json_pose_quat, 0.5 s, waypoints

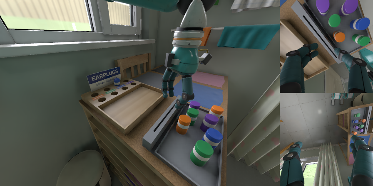R 428 -270 466, 0 0 -100, 0 100 0, 126, tips 0 -75 146, 12 74 147, -12 74 147. L 413 164 112, 0 0 -100, -54 -84 0, 43, tips 0 31 146, 12 -29 146, -12 -29 147. Base. Head 46 31. Camera 171 64 279, 59 61 -52, 72 -70 0
{"right": {"position": [0.428, -0.270, 0.466], "rotation": [0.002, -0.001, 1.000, 0.000], "gripper": 0.126, "thumb": [0.000, -0.075, 0.146], "index": [0.012, 0.074, 0.147], "middle": [-0.012, 0.074, 0.147]}, "left": {"position": [0.413, 0.164, 0.112], "rotation": [0.001, -0.960, 0.279, 0.003], "gripper": 0.043, "thumb": [0.000, 0.031, 0.146], "index": [0.012, -0.029, 0.146], "middle": [-0.012, -0.029, 0.147]}, "base": [0.000, 0.000, 0.000], "head": [0.799, 0.550]}

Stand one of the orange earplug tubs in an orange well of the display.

{"right": {"position": [0.429, -0.270, 0.465], "rotation": [0.001, -0.001, 1.000, 0.000]}, "left": {"position": [0.414, 0.113, 0.089], "rotation": [0.001, -0.972, 0.234, 0.002], "thumb": [0.000, 0.031, 0.145], "index": [0.012, -0.030, 0.146], "middle": [-0.012, -0.030, 0.147]}}
